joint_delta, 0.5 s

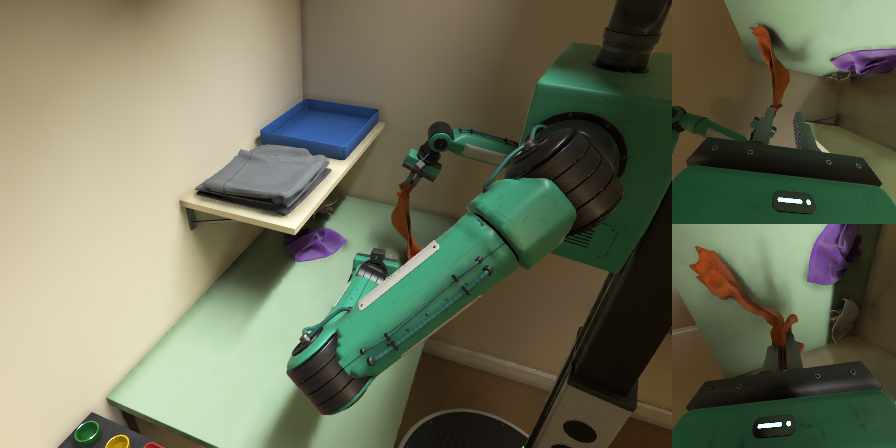R joints 2 41 -12 116 33 -82 101, 512 -360 248, 38 2 -93, 90 24 37, 7. L joints 39 41 -91 106 -153 0 -165, 431 -16 222, 26 -90 -34, 96 27 0, 30. Torso joints 918. Base. Camera 63 836 953, 43 -71 -56, -85 -53 2

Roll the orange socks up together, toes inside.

R546523512585576398491499 L500500500501500501500500 B500500500
